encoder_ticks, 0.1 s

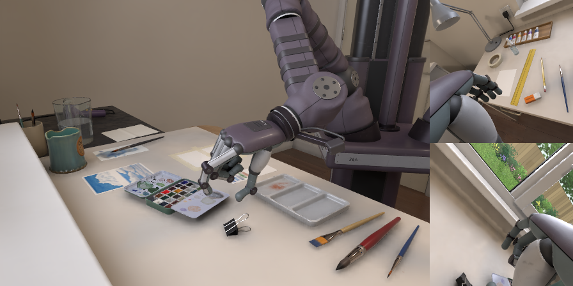R joints 35 30 23 114 -125 64 119, 647 -484 67, 13 -45 -89, 61 -67 43, 35, tips 15 6 128, 15 78 129, 6 35 80, -9 33 71, -22 31 63. L joints -12 23 23 92 124 -55 -125, 564 -28 206, 0 0 -100, -100 0 0, 114, tips 15 24 137, 21 -109 141, 4 -109 141, -13 -110 136, -28 -111 118. Torso joints 358. Camera 1138 -419 338, -93 -15 -33, -16 99 0
2448,2386,2312,3339,625,2776,3399,35,15,6,128,15,78,129,6,35,80,-9,33,71,-22,31,63,1907,2313,2314,3094,3462,1424,622,114,15,24,137,21,-109,141,4,-109,141,-13,-110,136,-28,-111,118,358

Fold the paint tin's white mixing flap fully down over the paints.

2484,2338,2299,3380,543,2663,3319,35,16,5,128,15,77,130,6,35,79,-9,32,71,-22,32,63,1907,2313,2314,3094,3461,1424,623,114,15,24,137,21,-109,141,4,-109,141,-13,-110,136,-28,-111,118,358
